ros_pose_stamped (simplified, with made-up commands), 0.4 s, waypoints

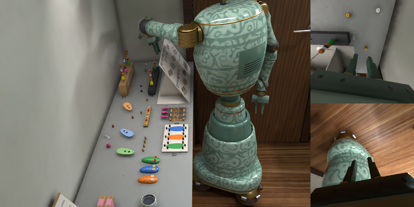R 53 -325 470, -23 30 -93, -80 -60 1, 30. L 572 135 921, -18 -13 -97, 64 -77 -1, 26. Base. Camera -1175 1123 1866, 73 -38 -56, -53 -84 -11
right_pose: {position: {x: 0.0526, y: -0.3250, z: 0.4699}, orientation: {x: -0.878, y: 0.438, z: 0.173, w: 0.083}}
right_gripper: {position: 0.0301}
left_pose: {position: {x: 0.5720, y: 0.1354, z: 0.9212}, orientation: {x: 0.935, y: 0.337, z: -0.108, w: 0.033}}
left_gripper: {position: 0.0261}
base: {forward: 0.0000, left: 0.0000, turn_left: 0.000}

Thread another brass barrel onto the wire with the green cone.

right_pose: {position: {x: 0.0524, y: -0.3251, z: 0.4698}, orientation: {x: -0.878, y: 0.438, z: 0.173, w: 0.083}}
left_pose: {position: {x: 0.5627, y: 0.1068, z: 0.8652}, orientation: {x: 0.891, y: 0.435, z: -0.117, w: 0.054}}
base: {forward: -0.0001, left: -0.0002, turn_left: 0.000}
